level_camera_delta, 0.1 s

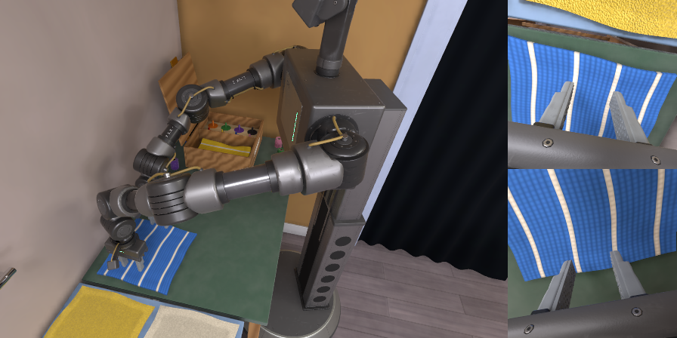R -291 907 725, 0 100 0, -96 0 27, 45. L -337 906 552, 0 100 0, -96 0 26, 46. Base. Camera 969, 4 65 76, 100 -6 0

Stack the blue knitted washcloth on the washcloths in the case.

R500508500 L499508501 B500500500
